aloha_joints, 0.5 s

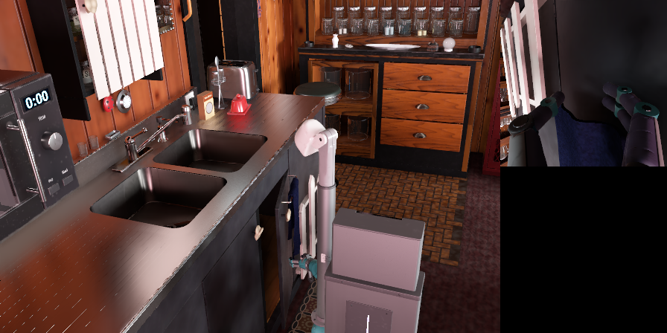R joints -43 110 36 161 40 85, 521 456 378, 61 70 -36, -75 66 0, 45, tips 0 -30 122, 10 29 123, -10 29 123. Torso joints 270. Camera -1278 -195 1839, 81 38 -45, 40 -91 -7
[-0.754, 1.919, 0.623, 2.804, 0.698, 1.478, 0.42, 0.000, -0.030, 0.122, 0.010, 0.029, 0.123, -0.010, 0.029, 0.123, 0.270]

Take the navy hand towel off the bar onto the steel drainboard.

[-0.727, 1.874, 0.558, 2.789, 0.570, 1.556, 0.42, 0.000, -0.030, 0.122, 0.010, 0.029, 0.123, -0.010, 0.029, 0.123, 0.270]
